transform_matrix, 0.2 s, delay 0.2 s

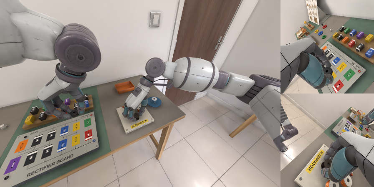R 549 -119 39, 0 0 -100, -28 96 0, 23, tips 22 35 153, 30 79 154, 6 79 154. L 563 126 156, 1 -1 -100, -19 -98 0, 20, tips 22 -35 153, 30 -77 154, 6 -75 154. Base. Head -20 39. Camera 256 -30 431, 73 -27 -63, -35 -94 0
right matrix: -0.959 -0.283 0.002 0.549 -0.283 0.959 -0.003 -0.119 -0.001 -0.004 -1.000 0.039; gripper: 0.023; thumb: 0.022 0.035 0.153; index: 0.030 0.079 0.154; middle: 0.006 0.079 0.154
left matrix: 0.983 -0.185 0.007 0.563 -0.185 -0.983 -0.006 0.126 0.008 0.004 -1.000 0.156; gripper: 0.020; thumb: 0.022 -0.035 0.153; index: 0.030 -0.077 0.154; middle: 0.006 -0.075 0.154
base: 0.000 0.000 0.000
head: -0.354 0.677

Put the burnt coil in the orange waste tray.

right matrix: -0.959 -0.283 0.003 0.549 -0.283 0.959 -0.003 -0.118 -0.002 -0.004 -1.000 0.066; gripper: 0.008; thumb: 0.022 0.051 0.148; index: 0.030 0.070 0.151; middle: 0.006 0.076 0.152
left matrix: 0.983 -0.185 0.007 0.563 -0.185 -0.983 -0.006 0.126 0.008 0.005 -1.000 0.156; gripper: 0.005; thumb: 0.023 -0.047 0.150; index: 0.030 -0.069 0.152; middle: 0.006 -0.072 0.153
